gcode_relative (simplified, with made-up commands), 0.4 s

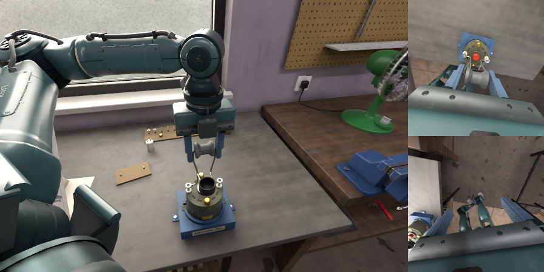R 351 -261 284, 1 0 -100, -37 -93 0, 110. L 348 212 246, 0 -1 -100, 70 -71 0, 53. Base. Camera 101 48 525, 66 44 -61, 55 -83 0

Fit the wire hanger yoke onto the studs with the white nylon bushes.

T2 G91 G1 X0.2 Y0.6 Z-13.6 A0.0 B0.0 C0.0 S43.0
